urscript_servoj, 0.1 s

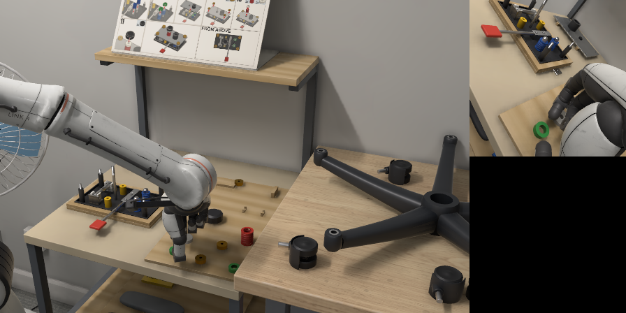R joints 49 1 125 27 71 -131, 425 -201 24, 3 3 -100, 81 58 4, 22, tips 24 36 155, 24 97 157, 9 62 105, -14 57 94, -31 56 85. Torso joints 342. Base. Camera -494 -786 785, 81 39 -44, 43 -90 1
servoj([0.8617, 0.0101, 2.1798, 0.4696, 1.2446, -2.2841])
rq_move(215)
set_thumb([0.024, 0.036, 0.155])
set_index([0.024, 0.097, 0.157])
set_middle([0.009, 0.062, 0.105])
set_ring([-0.014, 0.057, 0.094])
set_little([-0.031, 0.056, 0.085])
set_torso([0.342])
set_base([0.000, 0.000, 0.0000])

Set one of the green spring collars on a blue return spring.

servoj([0.8422, 0.0231, 2.1915, 0.4928, 1.2029, -2.2779])
set_index([0.023, 0.096, 0.156])
set_little([-0.030, 0.056, 0.085])
set_base([0.000, 0.000, 0.0001])
